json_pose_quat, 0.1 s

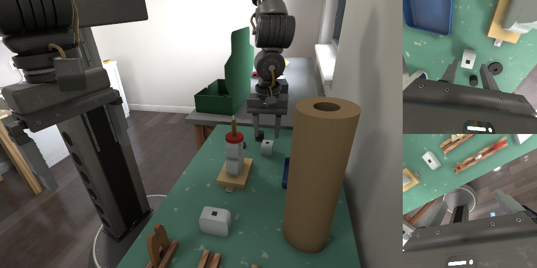R 416 -258 252, 0 0 -100, 0 -100 0, 110. L 515 211 79, 1 0 -100, -97 -23 -1, 49. Base. Camera 727 -376 422, -55 69 -48, 81 57 -10
{"right": {"position": [0.416, -0.258, 0.252], "rotation": [0.000, 1.000, 0.000, -0.001], "gripper": 0.110}, "left": {"position": [0.515, 0.211, 0.079], "rotation": [0.002, -0.784, 0.621, -0.002], "gripper": 0.049}, "base": [0.000, 0.000, 0.000]}

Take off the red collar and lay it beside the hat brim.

{"left": {"position": [0.509, 0.187, 0.124], "rotation": [0.001, -0.784, 0.621, 0.000], "gripper": 0.067}}
